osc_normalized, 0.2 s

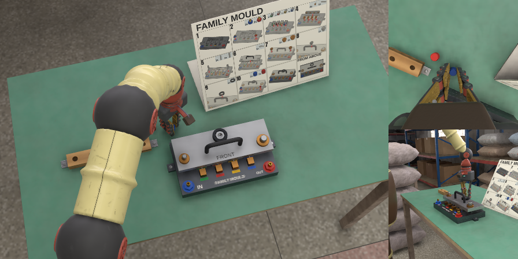R 466 -456 25, 0 0 -100, 18 -98 0, 18. Base. Camera -99 -149 1433, 33 -23 -91, -56 -83 1

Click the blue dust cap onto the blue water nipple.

[-0.003, -0.001, 0.101, 0.000, 0.000, 0.000, 0.85, 0.000, 0.000, 0.000]
